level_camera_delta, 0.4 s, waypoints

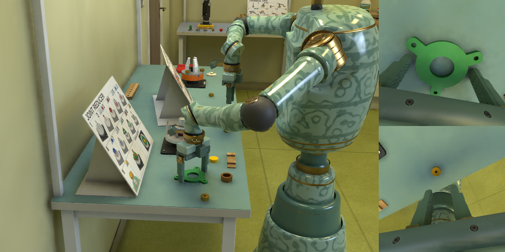R 175 578 1724, 0 100 1, 33 -1 95, 29. L 23 704 1319, 0 100 1, 71 -1 70, 98. Base. Camera 1538, 1 37 93, 100 -2 0

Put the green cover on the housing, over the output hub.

R501499500501500501500 L500498500499500500476 B500500500
